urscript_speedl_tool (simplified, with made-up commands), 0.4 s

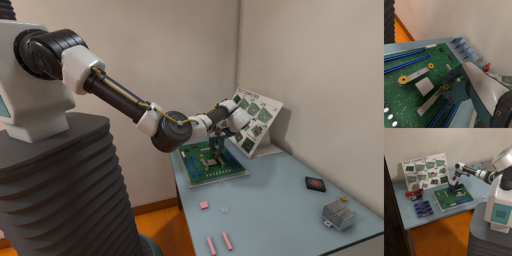R 92 454 726, -2 100 2, -63 -3 78, 12, tips 15 31 125, 24 57 126, 7 58 126, -10 40 66, -21 39 59. Base. Camera 510, -2 41 91, 100 6 0

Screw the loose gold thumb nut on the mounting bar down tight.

speedl(in_tool([0.004, -0.001, -0.001, -0.01, -0.04, 1.48]), a=5)
rq_move(255)
set_thumb([0.005, 0.029, -0.013])
set_index([-0.002, -0.016, -0.004])
set_middle([-0.003, -0.016, -0.007])
set_ring([0.000, 0.000, -0.010])
set_little([0.002, 0.000, -0.009])
set_base([0.000, 0.000, 0.000])
